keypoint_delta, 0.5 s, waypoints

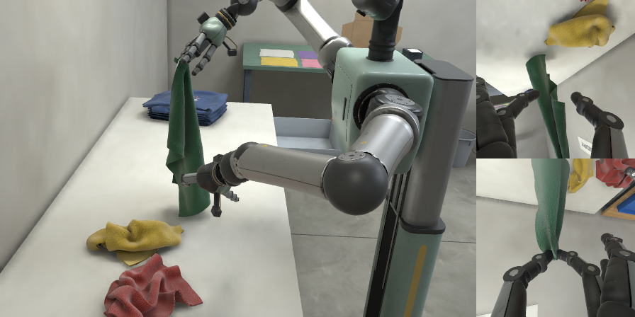R -139 322 1388, -70 67 -24, 32 -1 -95, 1, tips 0 -12 144, 23 78 145, 0 7 146, -23 82 144. L -73 594 1137, -40 58 71, -92 -28 -29, 50, tips 0 34 145, 23 -103 129, 0 -33 146, -23 -101 131. Base. Camera 1625, 2 41 91, 100 -5 0

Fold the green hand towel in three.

R500500500502500496499500504t500526485i500500500m500463475r500500500 L500500500496499499504501501t500500500i500500500m500500500r500498498 B500500500
